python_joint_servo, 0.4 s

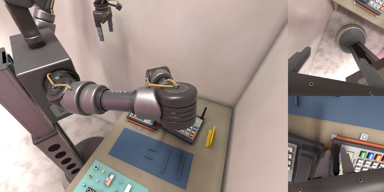R joints 114 55 -125 131 -70 0 107, 389 -362 83, 0 0 -100, -81 58 0, 21. L joints 148 12 -103 112 -66 52 145, 376 70 394, 0 0 -100, -76 -65 0, 110. Torso joints 745. Base. Camera 74 -733 754, 39 58 -71, 82 -57 -1
right.servo_j([1.988, 0.968, -2.190, 2.292, -1.222, 0.005, 1.875])
right.gripper.move(0.021)
left.servo_j([2.578, 0.218, -1.801, 1.947, -1.152, 0.911, 2.526])
left.gripper.move(0.110)
torso.move(0.745)
base.move(0.000, 0.000, 0.000)

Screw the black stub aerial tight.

right.servo_j([1.980, 0.971, -2.178, 2.297, -1.230, 0.000, 0.888])
left.servo_j([2.577, 0.219, -1.801, 1.949, -1.151, 0.910, 2.527])
